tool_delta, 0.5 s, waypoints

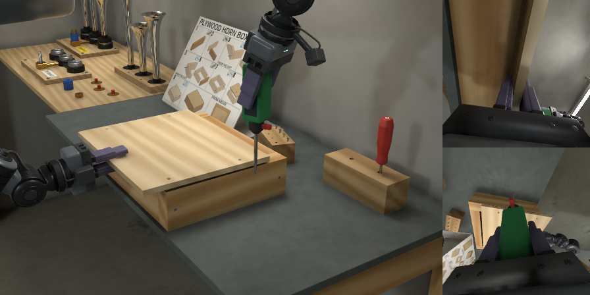R 59 330 1002, -28 94 19, -56 0 -83, 46. L -218 509 1133, 85 -7 53, -6 -100 -4, 17. Base. Camera 612, 0 40 92, 100 0 0

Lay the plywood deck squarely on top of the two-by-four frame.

R500500499500500500490 L500495501501500500483 B500500500
